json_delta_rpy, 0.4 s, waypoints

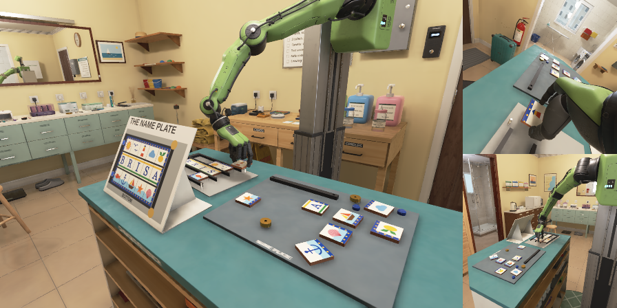R -19 -560 66, 0 11 -99, 98 22 2, 33, tips 15 14 124, 15 79 125, 7 45 63, -10 43 55. Base. Camera 643 -1029 367, -80 51 -32, 55 83 -3

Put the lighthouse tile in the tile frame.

{"arm": {"position": {"x": -1.8, "y": 2.4, "z": -35.0}, "rotation": {"roll": -5.1, "pitch": 0.0, "yaw": -4.1}, "grip": 0.19, "thumb": {"thumb_x": 0.1, "thumb_y": 8.1, "thumb_z": -0.7}, "index": {"index_x": 0.8, "index_y": -9.0, "index_z": -0.8}, "middle": {"middle_x": 0.0, "middle_y": -0.4, "middle_z": 0.4}, "ring": {"ring_x": 0.0, "ring_y": -0.4, "ring_z": 0.3}}}
